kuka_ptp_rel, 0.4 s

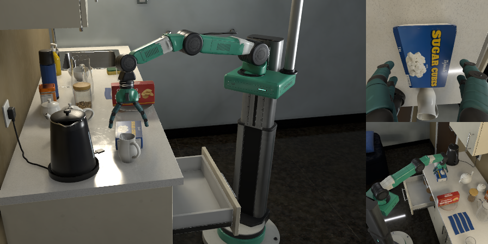R joints 26 71 36 12 69 -160, 710 -263 988, 16 13 -98, -64 76 0, 126, tips 18 -74 146, 18 74 147, -18 74 147, -18 -74 147. Torso joints 909. Camera 1835 705 1654, -77 -48 -41, -53 85 1

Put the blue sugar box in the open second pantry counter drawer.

PTP_REL {A1 0.09, A2 2.15, A3 0.32, A4 0.27, A5 -2.30, A6 -1.14}
